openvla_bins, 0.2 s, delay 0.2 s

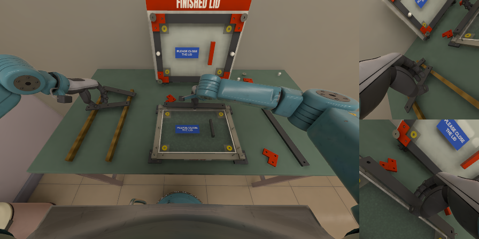R 75 -78 602, -2 57 82, 2 -82 57, 25, tips 15 26 125, 23 66 125, 6 66 125. L -322 -68 488, 0 57 82, -30 78 -55, 19, tips 15 -30 124, 24 -63 125, 7 -63 125. Base. Head 0 55. Camera 500, 0 -57 -82

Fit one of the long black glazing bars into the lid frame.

128 128 129 125 126 126 27 128 128 128 128 128 128 128 128 128 128 128 128 128 128 128 50 128 128 128 128 128 128 128 128 128 128 128 128 128 128
